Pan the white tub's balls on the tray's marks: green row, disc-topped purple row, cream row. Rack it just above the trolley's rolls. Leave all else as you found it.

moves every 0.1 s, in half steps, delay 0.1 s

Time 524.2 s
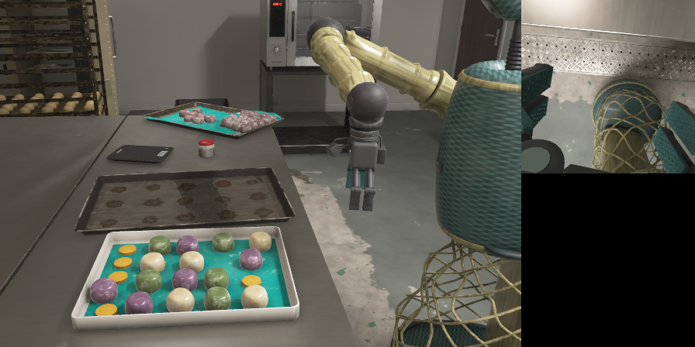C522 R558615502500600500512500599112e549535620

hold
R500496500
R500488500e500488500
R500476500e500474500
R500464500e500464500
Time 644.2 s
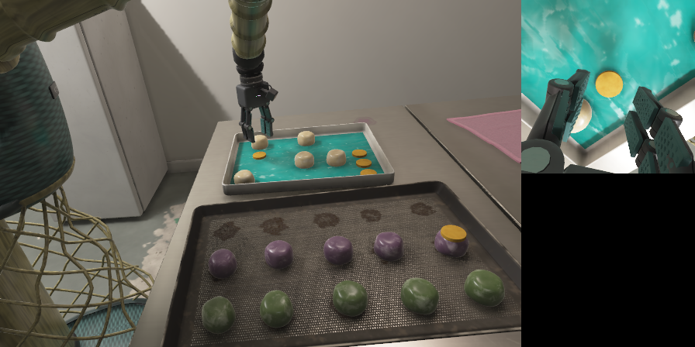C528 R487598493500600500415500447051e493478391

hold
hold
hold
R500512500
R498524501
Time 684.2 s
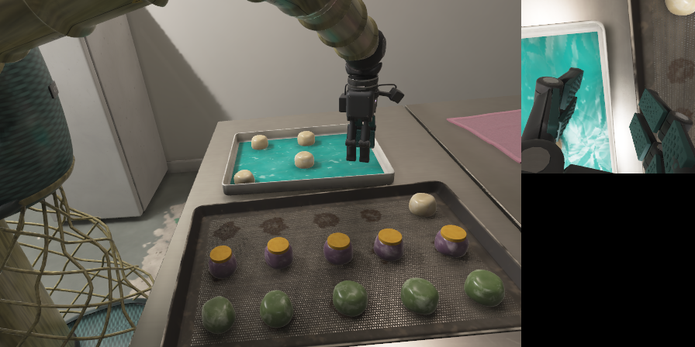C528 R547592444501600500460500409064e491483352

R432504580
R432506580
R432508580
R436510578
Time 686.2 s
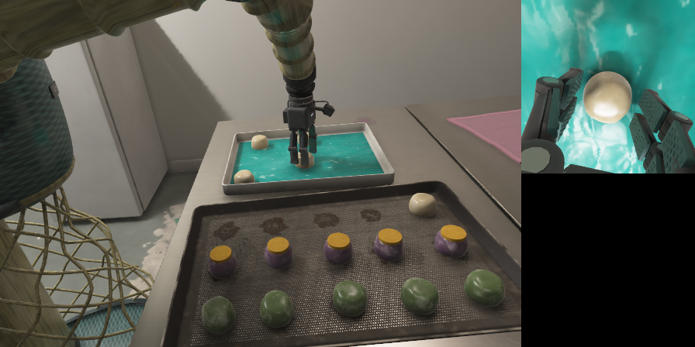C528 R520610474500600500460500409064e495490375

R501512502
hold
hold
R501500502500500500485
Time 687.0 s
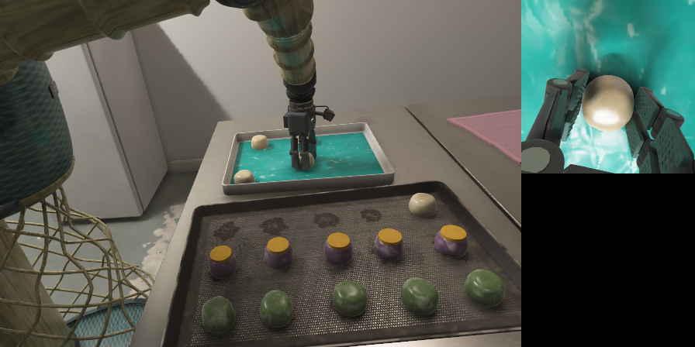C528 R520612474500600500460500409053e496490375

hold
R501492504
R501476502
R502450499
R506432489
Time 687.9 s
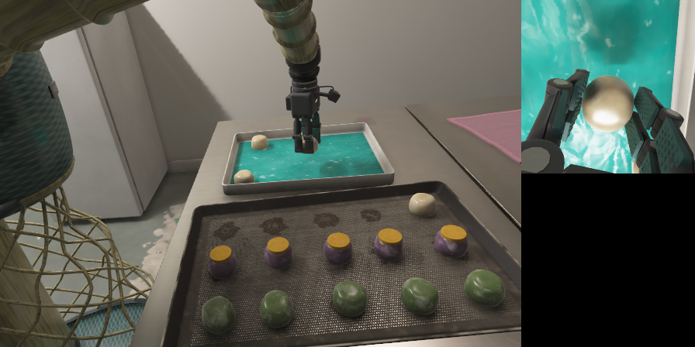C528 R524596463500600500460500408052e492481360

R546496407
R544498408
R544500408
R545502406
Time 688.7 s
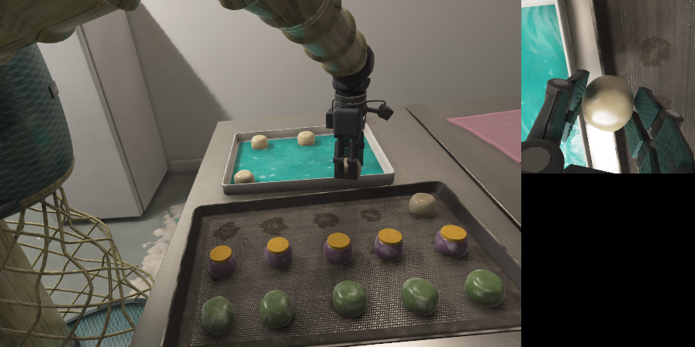C528 R543596422500600500460500408052e484485331

R533540430
R523564453
R511568479
R505554496
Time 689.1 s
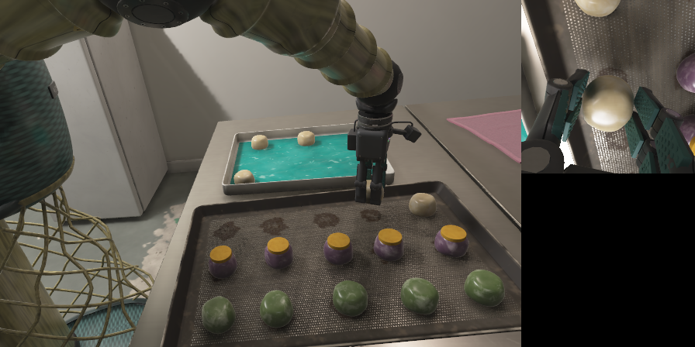C528 R550605408500600500460500409052e484491327

R499536503
R499522503
R501512502
hold
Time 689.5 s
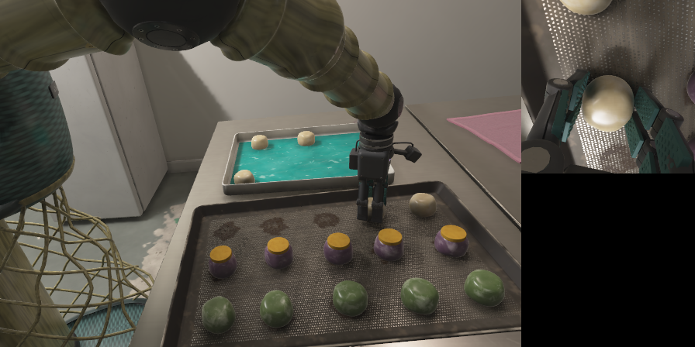C528 R550612408500600500460500409052e485493328

hold
hold
R501502502500500500511
hold
hold
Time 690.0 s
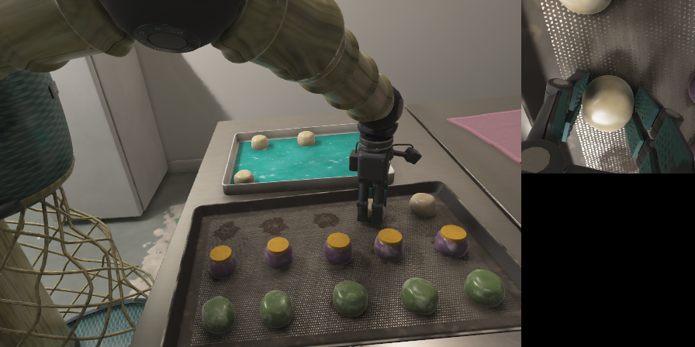C528 R550612408500600500460500409059e485493328

hold
R501494504
R503482503
R501460504
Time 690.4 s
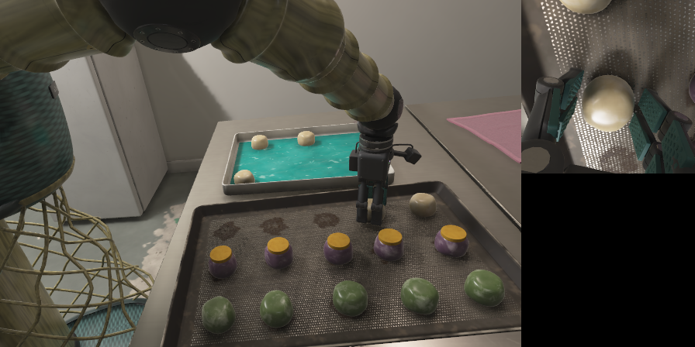C528 R550611408500600500460500409064e484493328

R499434509
R494422528
R486430559498498501500
R482454586
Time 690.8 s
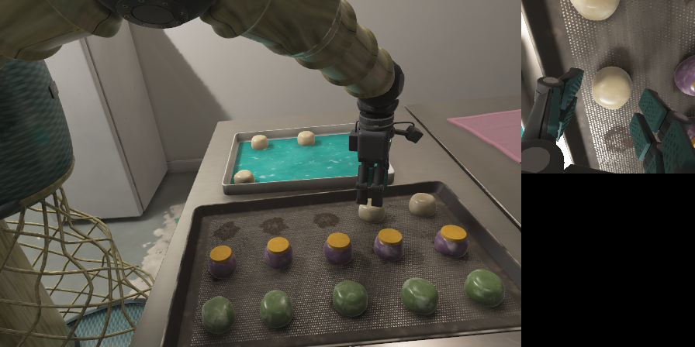C528 R549597412500600500460501408064e483485328

R479478602498496501500
R477494607500494500500
R475498608501492502500
R476498610501488502500
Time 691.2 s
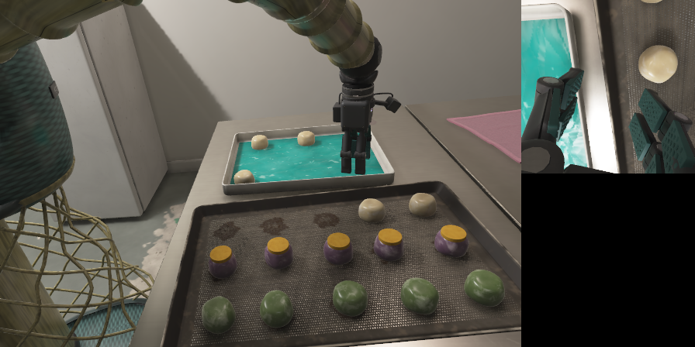C528 R544592433500600500463500407064e488482343

R474500611500482500500
R474502611500478500500
R475502608502478499500
R478502609502478499500
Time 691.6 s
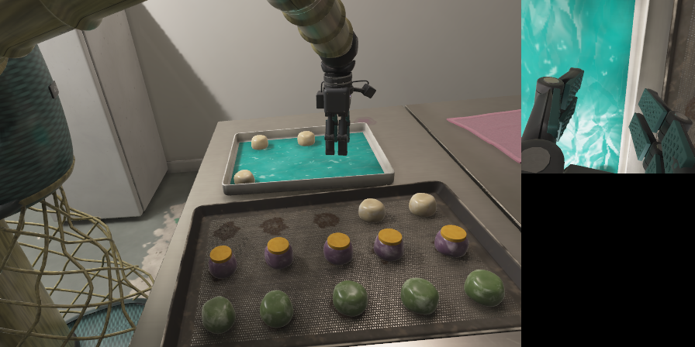C528 R538592457500600499476499403064e493483361

R475504608500476500500
R474504611500478500500
R476504610502484499500
R475506608500490500500
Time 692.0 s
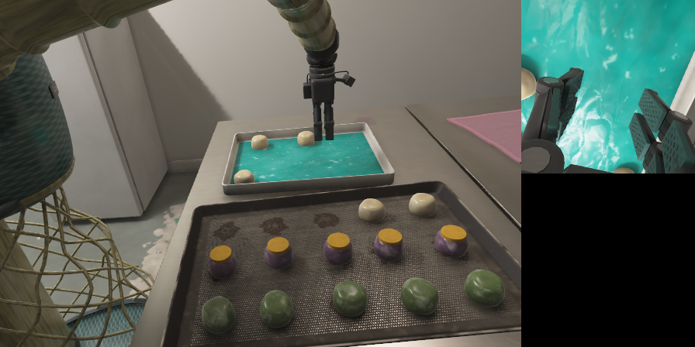C528 R532592480500600500492500400064e495485380

R475508608
R476510605502498499500e496510589
R479512596502498499500
R483516573
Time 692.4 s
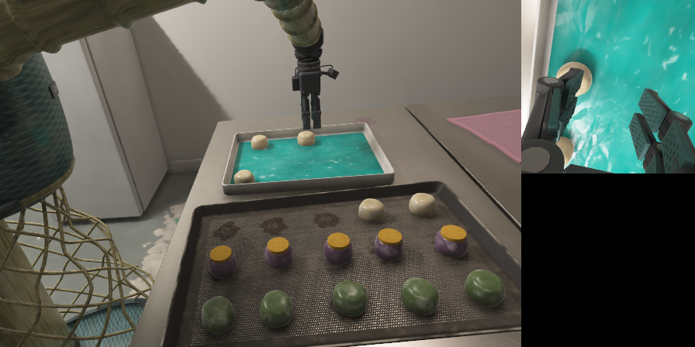C528 R527594503500600500496500400064e494488400

R492524541
R499522515
R501512504
hold
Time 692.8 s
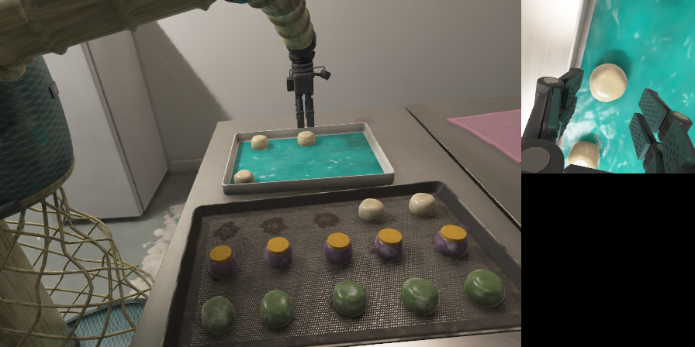C528 R525597510500600500496500400064e494491405

R499502503500498500500
hold
hold
R503512501
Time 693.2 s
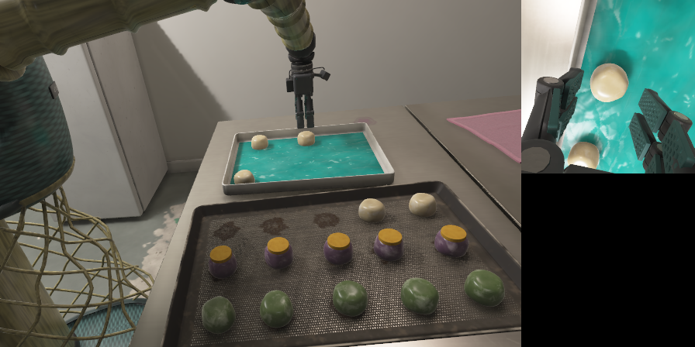C528 R524597510500600500497500400064e494491405

R503524501
R503542501
R505554502
R504554500
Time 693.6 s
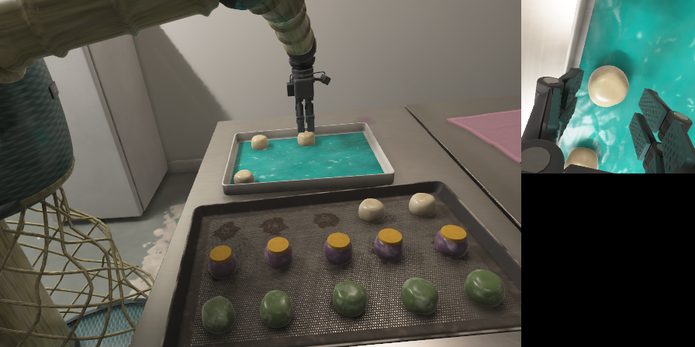C528 R525603510500600500497500400064e494496406

R503546501
R501532502
R499522503
hold
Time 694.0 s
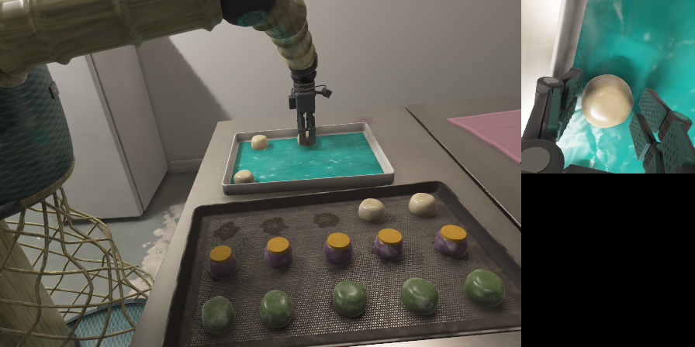C528 R525612510500600500497500400064e494500408

hold
R501502502500500500486
hold
hold
hold
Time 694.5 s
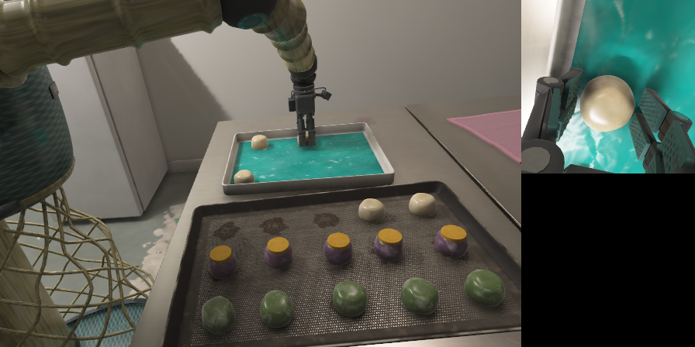C528 R525612510500600500497500400064e494500408

hold
hold
hold
hold
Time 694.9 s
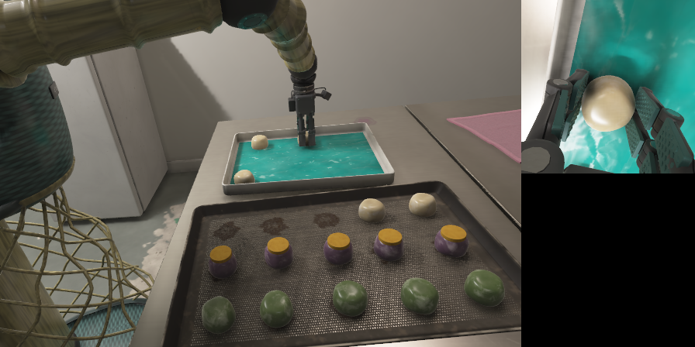C528 R525612510500600500497500400052e494500408

R501502502500500500496
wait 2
R503490503
R503472501
R500444496
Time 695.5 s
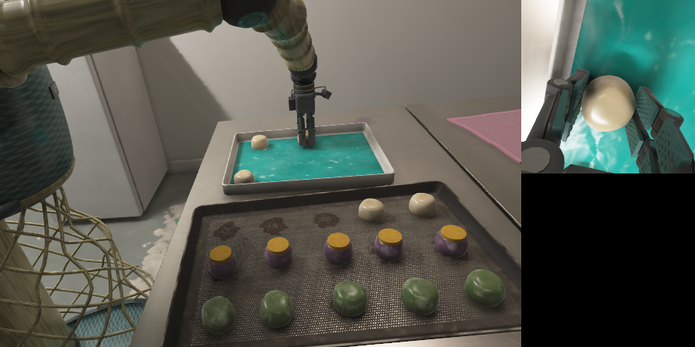C528 R525609510500600500497500400052e494498407

R500428483
R503436452
R501460418
R501482397e502462405
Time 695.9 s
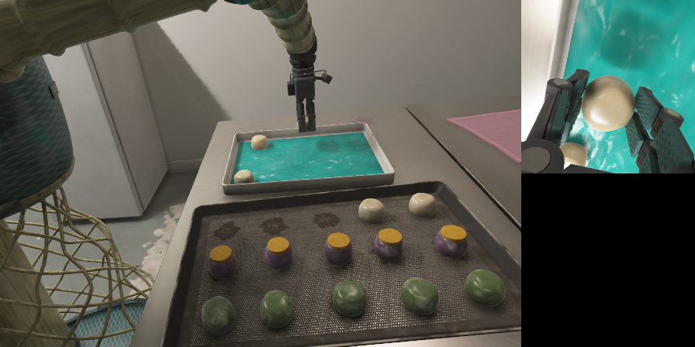C528 R525596500501600500497500400052e495489394

R502492392
R502498392
R502498392
R500502389
